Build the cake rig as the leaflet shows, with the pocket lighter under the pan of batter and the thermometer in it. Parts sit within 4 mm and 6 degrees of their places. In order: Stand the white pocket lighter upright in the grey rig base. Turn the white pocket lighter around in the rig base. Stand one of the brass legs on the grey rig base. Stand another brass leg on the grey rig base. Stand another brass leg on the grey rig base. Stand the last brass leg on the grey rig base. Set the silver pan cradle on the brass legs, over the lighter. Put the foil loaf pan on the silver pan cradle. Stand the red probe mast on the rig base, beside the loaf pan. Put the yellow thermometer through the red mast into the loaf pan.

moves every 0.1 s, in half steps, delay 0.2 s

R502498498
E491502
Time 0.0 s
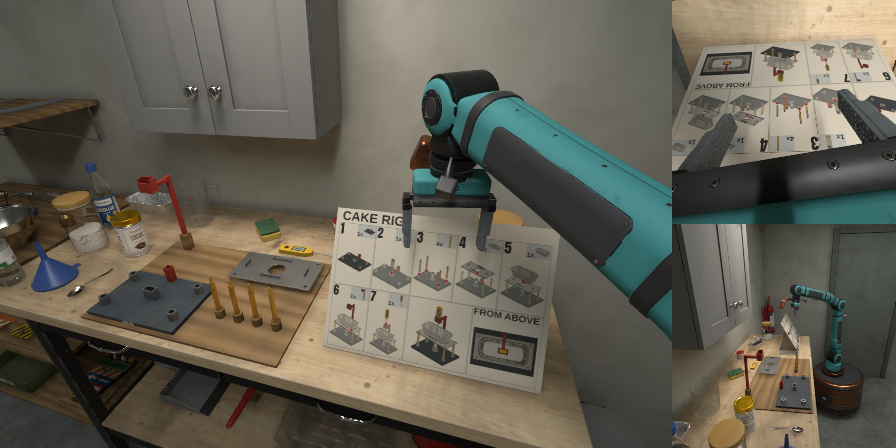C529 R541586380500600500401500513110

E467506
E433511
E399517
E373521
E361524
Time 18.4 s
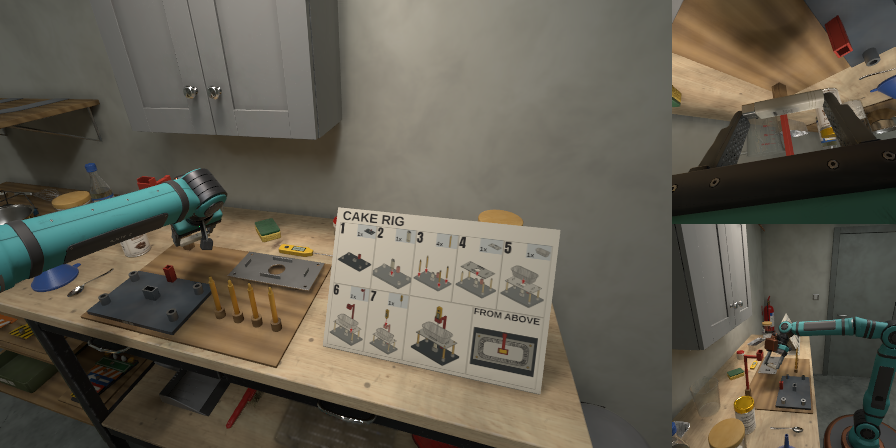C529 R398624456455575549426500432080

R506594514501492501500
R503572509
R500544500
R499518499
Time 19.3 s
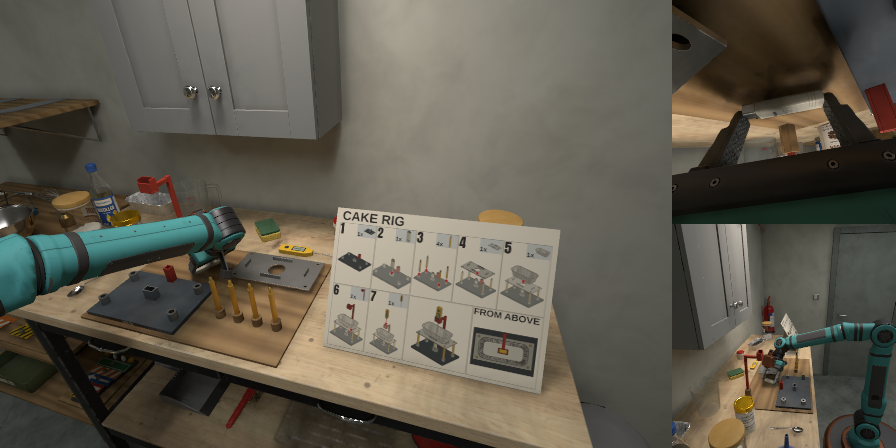C529 R399646460451574546431500427080

R499520499
hold
R500502497
hold
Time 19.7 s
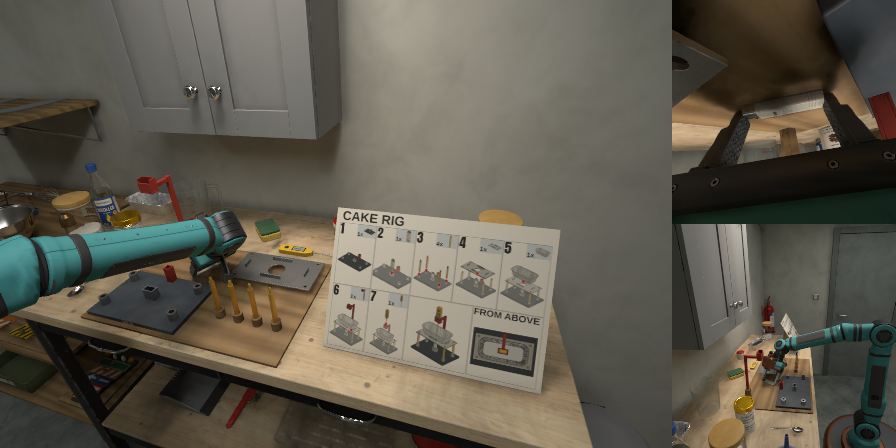C529 R399649460451574546431500427080

hold
hold
R499500499500498500516
hold
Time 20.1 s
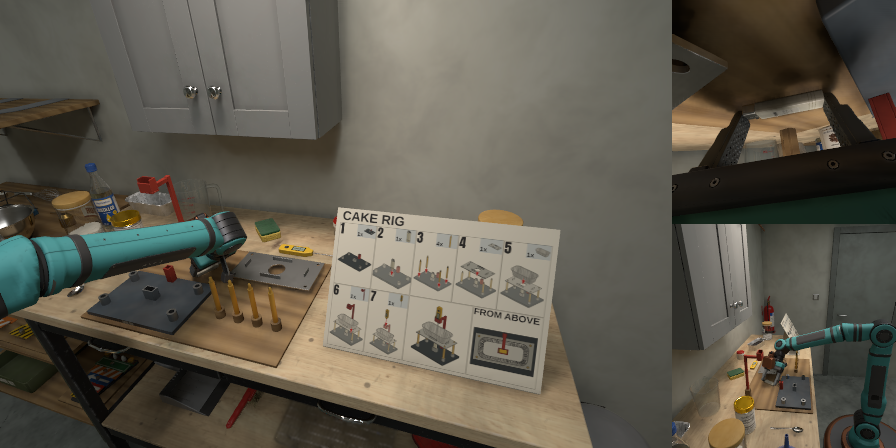C529 R399649460451573547431500428080

hold
hold
R500498497499500499500
R503486494492500491500
R507472490484500483500
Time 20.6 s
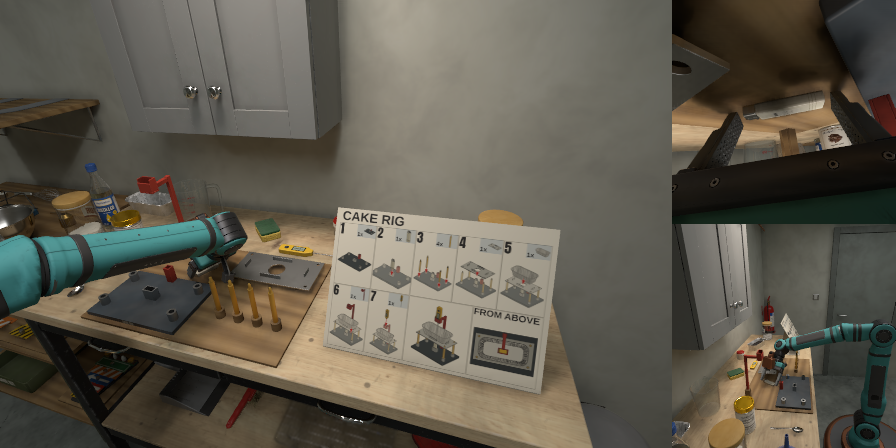C529 R399649460450573546432500427096

R512456486474502475500
R513452485468506475494
R512460489467516482500
R509476497466526494497
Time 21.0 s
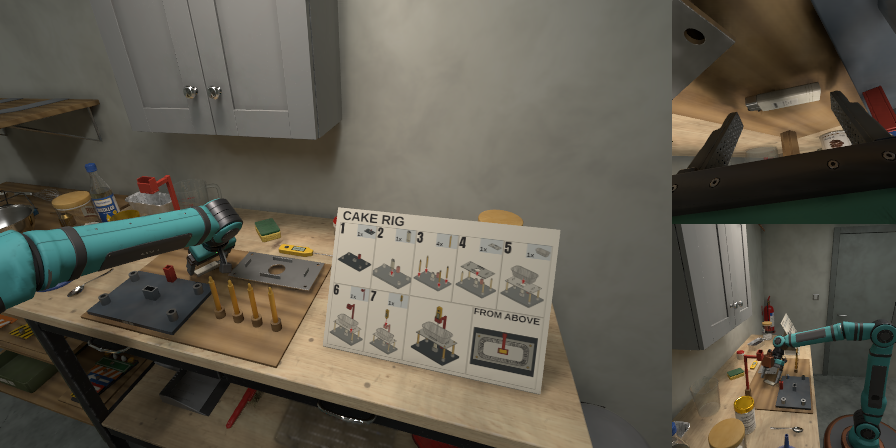C529 R401645458458582538431499427096

R504488501467532502500
R503496503469536507500
R502496504471538507500
R500496503470538508496
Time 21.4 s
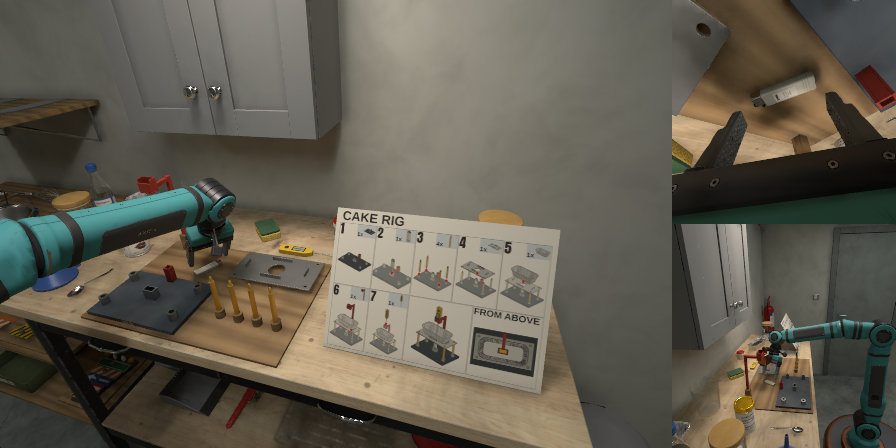C529 R402641458466590527421489439086

R501494503471538505500
R501496503470538504496
R501496503470538504500
R501496503471538504496
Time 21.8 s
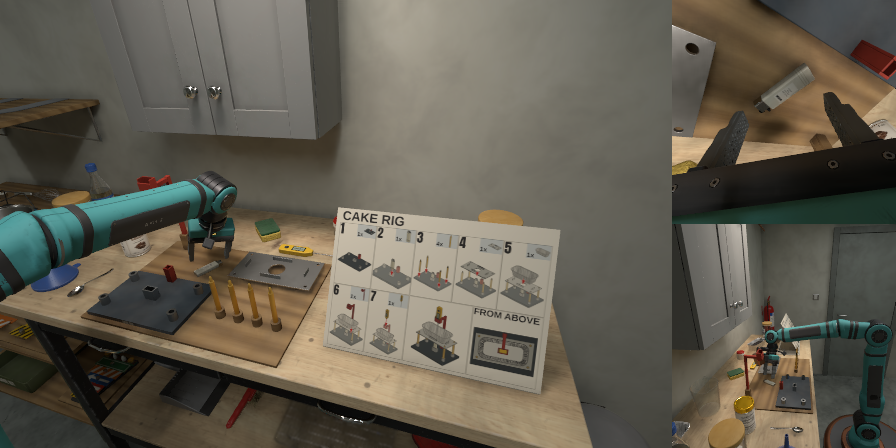C529 R403641459468593518411476462078

R501496503470538501500
R501496502471538501496
R501496504472538499500
R502496504472538499496
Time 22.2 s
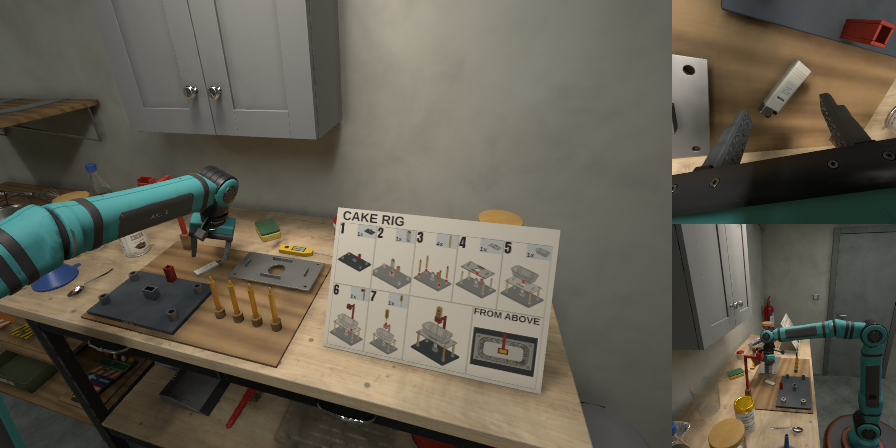C529 R403640459469595508405470488070

R500494504472540497500
R502496504472540495496
R500496504473540495500
R502494502473538495496
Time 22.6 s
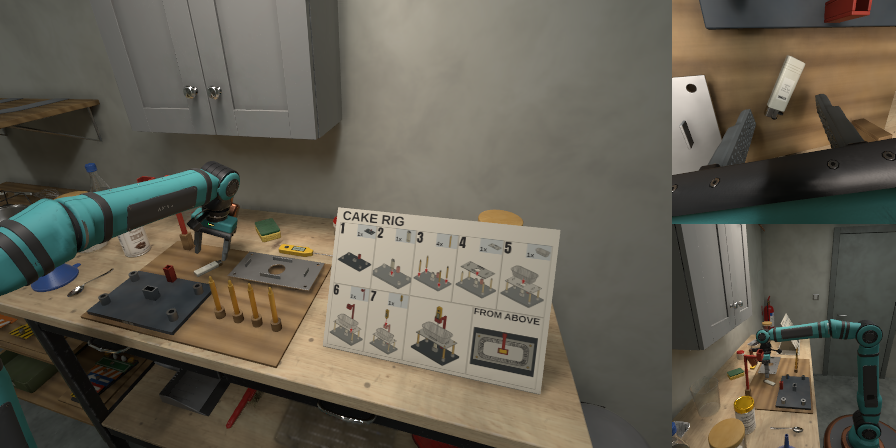C529 R404640460470596499406471515062

R501496502472538495500
R501494504472538493496
R502494504472540490500
R502494504473540491496
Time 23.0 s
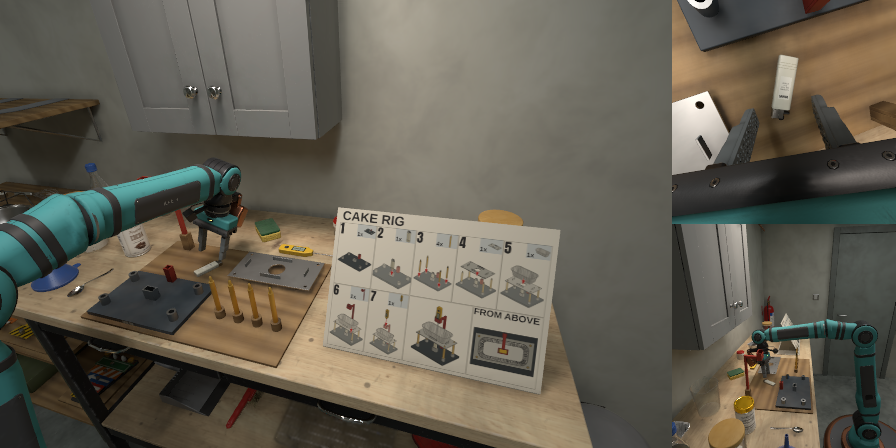C529 R404640461472595490411478541054

R501496502473540490500
R499500503474538491500
R495512496480530490500
R492528494486518493500
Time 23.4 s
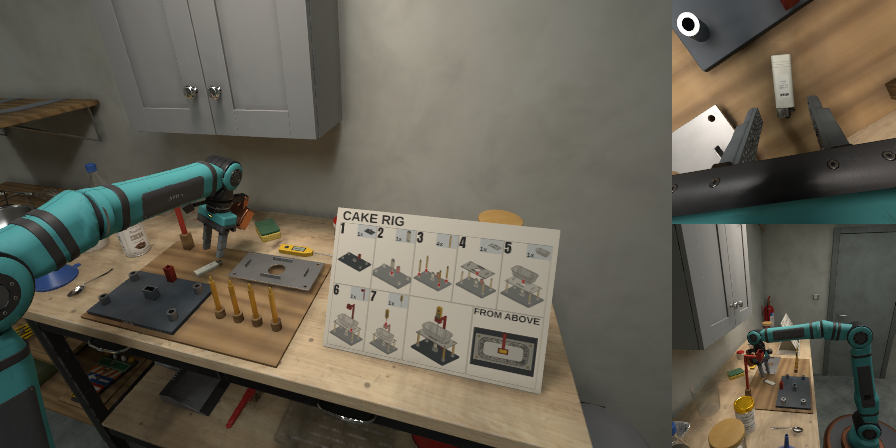C529 R405639462474595481423491563050

R492528491493510496500
hold
hold
hold
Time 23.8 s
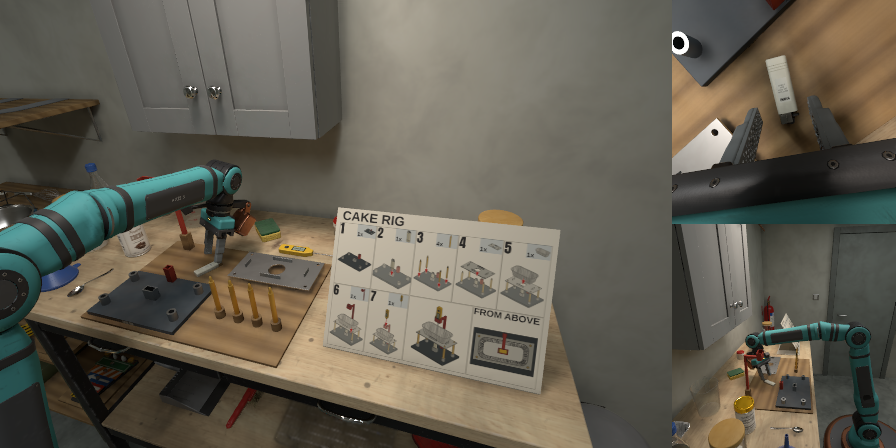C529 R404643461475594476431500572050

hold
R493510496500496500500
R487522493500494500500
R486532492500494500500
R489530492500496500493
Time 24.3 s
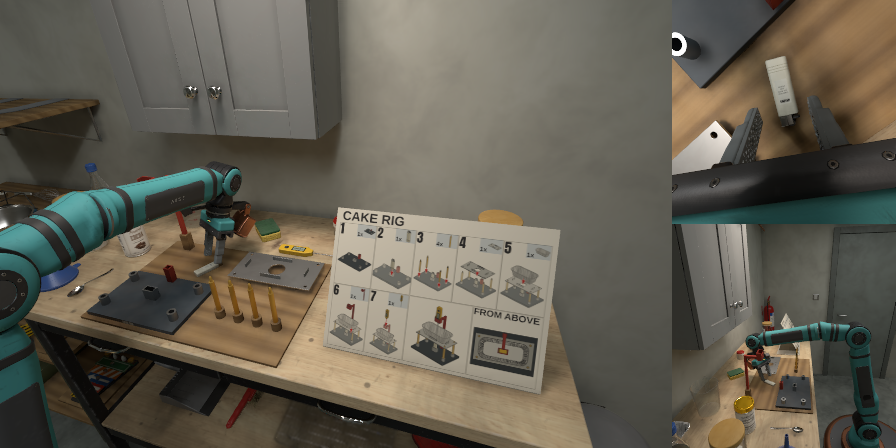C529 R403644461475594476430500572050

R493522493
R494510494500500500493
R497502497
hold
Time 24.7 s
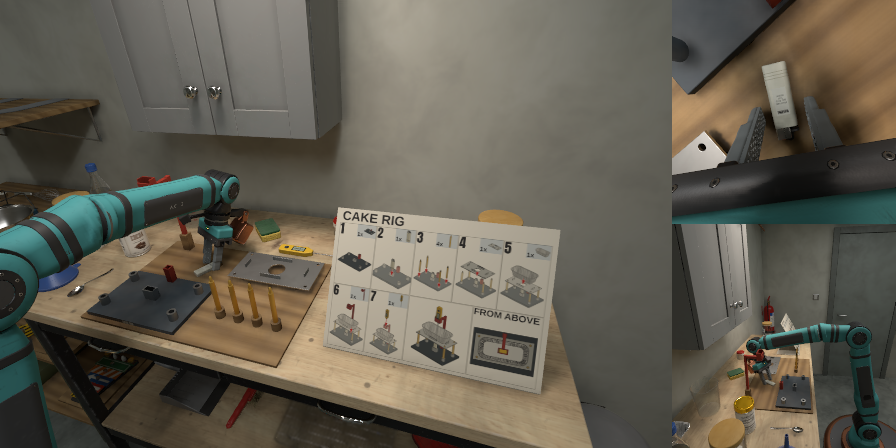C529 R402650460476594475428500570036

hold
R500498497501500499493
hold
R500498497500500500493
R499498499
